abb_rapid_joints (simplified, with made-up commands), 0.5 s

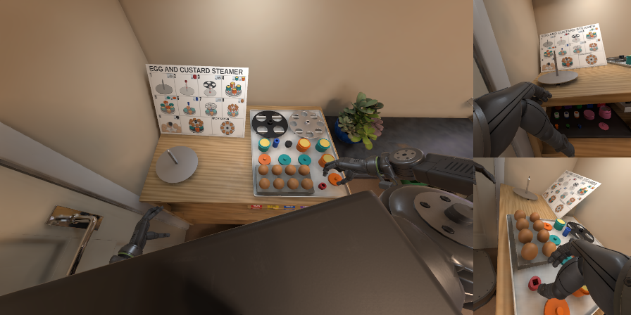R joints 70 112 -116 112 142 -32 -72, 243 -423 82, -13 25 -96, 87 49 0, 40, tips 13 13 105, 20 65 105, 5 66 105, -8 34 56, -18 33 50. L joints -53 25 7 121 92 -17 -38, 266 218 12, 29 -57 -77, -96 -11 -27, 81, tips 13 10 103, 18 -89 104, 3 -90 105, -11 -90 102, -24 -88 86. Torso joints 797. Base. Head -15 60. Camera 115 -19 631, 48 -13 -87, -26 -97 0
T_ROB_R: MoveAbsJ [69.7,111.6,-116.1,111.7,141.6,-31.5,-72.2], v10, fine, tool0;
T_ROB_R: g_MoveTo 39.9;
T_ROB_R: Set_thumb [12.7,13.0,104.6];
T_ROB_R: Set_index [19.7,65.4,105.3];
T_ROB_R: Set_middle [5.2,65.7,105.3];
T_ROB_R: Set_ring [-8.2,34.1,55.6];
T_ROB_R: Set_little [-18.1,32.8,50.1];
T_ROB_L: MoveAbsJ [-53.4,24.6,7.1,121.2,91.8,-17.4,-37.5], v10, fine, tool0;
T_ROB_L: g_MoveTo 80.6;
T_ROB_L: Set_thumb [12.6,10.4,103.3];
T_ROB_L: Set_index [17.7,-89.0,104.3];
T_ROB_L: Set_middle [3.3,-89.5,105.2];
T_ROB_L: Set_ring [-10.5,-90.1,102.1];
T_ROB_L: Set_little [-23.7,-87.9,85.7];
Set_torso [797.4];
Set_base [0.0,0.0,0.0];
Set_head [-14.9,60.0];

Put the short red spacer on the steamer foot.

T_ROB_R: MoveAbsJ [72.8,108.6,-122.3,109.0,144.7,-29.0,-76.9], v50, fine, tool0;
T_ROB_R: g_MoveTo 39.8;
T_ROB_R: Set_thumb [12.8,12.9,104.6];
T_ROB_R: Set_index [19.8,65.6,105.3];
T_ROB_R: Set_middle [5.2,65.9,105.4];
T_ROB_R: Set_ring [-8.3,34.4,55.6];
T_ROB_R: Set_little [-17.1,32.8,50.1];
T_ROB_L: MoveAbsJ [-53.1,25.1,6.7,120.8,91.8,-18.0,-37.8], v10, fine, tool0;
Set_base [-0.3,0.1,0.0];
